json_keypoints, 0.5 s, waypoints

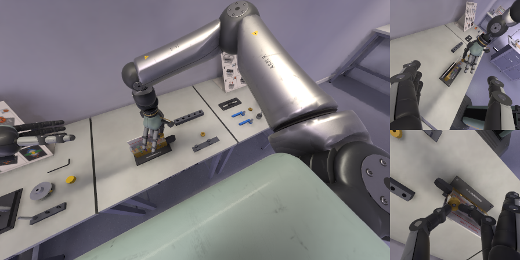R 506 -29 132, 0 0 -100, -70 72 0, 12, tips 0 -16 144, 23 96 135, 0 14 145, -23 96 134. L 509 248 309, 25 -81 -52, -78 -49 39, 126, tips 0 76 145, 23 -74 147, 0 -74 147, -23 -74 147. Base. Camera 118 -29 653, 52 -25 -82, -43 -90 0
{"right": {"points": [506.1, -28.5, 252.1, 517.0, -40.1, 132.1, 494.8, -17.1, 132.2], "thumb": [0.0, -15.8, 143.6], "index": [23.0, 96.4, 134.6], "middle": [0.0, 13.8, 145.5], "ring": [-23.0, 96.3, 134.4]}, "left": {"points": [478.7, 346.1, 371.3, 451.7, 212.6, 336.8, 566.0, 284.0, 280.4], "thumb": [0.0, 75.8, 144.9], "index": [23.0, -74.1, 146.5], "middle": [0.0, -74.1, 146.5], "ring": [-23.0, -74.1, 146.5]}, "base": [0.0, 0.0, 0.000]}

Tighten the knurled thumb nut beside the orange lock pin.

{"right": {"points": [506.8, -29.3, 246.2, 511.3, -38.1, 126.2, 501.8, -20.6, 126.2], "thumb": [0.0, -7.5, 140.6], "index": [23.0, 92.4, 137.3], "middle": [0.0, -2.0, 138.8], "ring": [-23.0, 92.6, 136.8]}, "left": {"points": [479.6, 346.3, 370.8, 452.6, 212.8, 336.3, 566.8, 284.2, 279.8]}, "base": [-0.1, 0.2, 0.001]}
